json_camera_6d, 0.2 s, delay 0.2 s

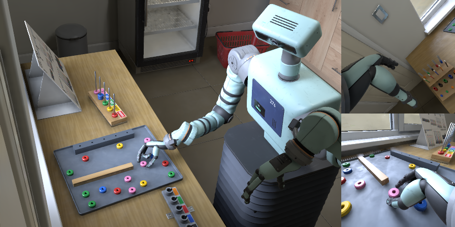R -103 189 1567, -46 89 -3, -80 -41 44, 19, tips 13 17 104, 13 61 105, 6 37 62. L 217 180 945, -6 78 62, 92 -20 34, 81, tips 13 10 103, 18 -89 104, 3 -90 105. Base. Camera 1137, 6 -78 -62
{"right": {"position": [-0.103, 0.189, 1.567], "rotation": [-0.376, -0.226, -0.899, -0.802, -0.406, 0.437], "gripper": 0.019, "thumb": [0.013, 0.017, 0.104], "index": [0.013, 0.061, 0.105], "middle": [0.006, 0.037, 0.062]}, "left": {"position": [0.217, 0.180, 0.945], "rotation": [-0.390, -0.587, 0.709, 0.919, -0.199, 0.341], "gripper": 0.081, "thumb": [0.013, 0.010, 0.103], "index": [0.018, -0.089, 0.104], "middle": [0.003, -0.090, 0.105]}, "base": [0.000, 0.000, 0.000]}

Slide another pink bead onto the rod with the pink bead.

{"right": {"position": [-0.103, 0.184, 1.563], "rotation": [-0.376, -0.226, -0.899, -0.802, -0.406, 0.437], "gripper": 0.000, "thumb": [0.013, 0.026, 0.103], "index": [0.014, 0.052, 0.104], "middle": [0.006, 0.037, 0.059]}, "left": {"position": [0.217, 0.180, 0.945], "rotation": [-0.390, -0.586, 0.710, 0.919, -0.199, 0.340], "gripper": 0.081, "thumb": [0.013, 0.010, 0.103], "index": [0.018, -0.089, 0.104], "middle": [0.003, -0.090, 0.105]}, "base": [0.000, 0.000, 0.000]}
